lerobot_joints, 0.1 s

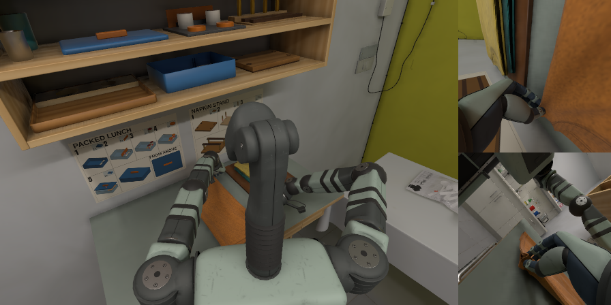R joints 101 37 46 92 -4 -59 -115, 413 -66 28, -23 45 -86, -36 79 50, 5, tips 13 30 104, 18 47 106, 2 48 106, -11 48 103. L joints 94 -11 -1 23 -2 -33 -65, 752 102 26, 40 49 -78, -46 84 29, 4, tips 12 -32 104, 17 -47 106, 3 -49 105, -11 -48 103. Torso joints 664. Base. Camera -225 65 800, 83 -4 -55, -9 -99 -6
{"right_j1.pos": 100.7, "right_j2.pos": 37.5, "right_j3.pos": 46.3, "right_j4.pos": 92.4, "right_j5.pos": -3.9, "right_j6.pos": -58.6, "right_j7.pos": -114.5, "right_grip.pos": 6, "right_thumb_x.pos": 12.9, "right_thumb_y.pos": 30.5, "right_thumb_z.pos": 104.0, "right_index_x.pos": 18.0, "right_index_y.pos": 47.4, "right_index_z.pos": 106.2, "right_middle_x.pos": 2.4, "right_middle_y.pos": 47.7, "right_middle_z.pos": 105.6, "right_ring_x.pos": -11.2, "right_ring_y.pos": 47.8, "right_ring_z.pos": 102.9, "left_j1.pos": 94.1, "left_j2.pos": -11.1, "left_j3.pos": -1.2, "left_j4.pos": 22.9, "left_j5.pos": -2.1, "left_j6.pos": -33.5, "left_j7.pos": -64.9, "left_grip.pos": 5, "left_thumb_x.pos": 12.1, "left_thumb_y.pos": -31.6, "left_thumb_z.pos": 104.1, "left_index_x.pos": 16.7, "left_index_y.pos": -47.2, "left_index_z.pos": 105.7, "left_middle_x.pos": 3.5, "left_middle_y.pos": -48.8, "left_middle_z.pos": 105.1, "left_ring_x.pos": -11.3, "left_ring_y.pos": -48.2, "left_ring_z.pos": 103.1, "t1.pos": 664.2, "forward.pos": 0.0, "left.pos": 0.0, "turn_left.pos": 0.0}

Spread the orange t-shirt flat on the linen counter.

{"right_j1.pos": 100.9, "right_j2.pos": 37.6, "right_j3.pos": 46.3, "right_j4.pos": 92.4, "right_j5.pos": -3.9, "right_j6.pos": -58.8, "right_j7.pos": -114.4, "right_grip.pos": 40, "right_thumb_x.pos": 12.6, "right_thumb_y.pos": 17.6, "right_thumb_z.pos": 104.4, "right_index_x.pos": 17.8, "right_index_y.pos": 62.6, "right_index_z.pos": 105.1, "right_middle_x.pos": 3.4, "right_middle_y.pos": 62.5, "right_middle_z.pos": 104.8, "right_ring_x.pos": -11.2, "right_ring_y.pos": 59.9, "right_ring_z.pos": 101.9, "left_j1.pos": 94.5, "left_j2.pos": -11.2, "left_j3.pos": -1.2, "left_j4.pos": 23.4, "left_j5.pos": -2.0, "left_j6.pos": -33.3, "left_j7.pos": -64.8, "left_grip.pos": 40, "left_thumb_x.pos": 12.8, "left_thumb_y.pos": -17.6, "left_thumb_z.pos": 104.5, "left_index_x.pos": 17.9, "left_index_y.pos": -61.5, "left_index_z.pos": 105.9, "left_middle_x.pos": 3.5, "left_middle_y.pos": -60.7, "left_middle_z.pos": 105.3, "left_ring_x.pos": -11.3, "left_ring_y.pos": -60.5, "left_ring_z.pos": 102.1, "t1.pos": 664.2, "forward.pos": 0.0, "left.pos": 0.0, "turn_left.pos": 0.0}
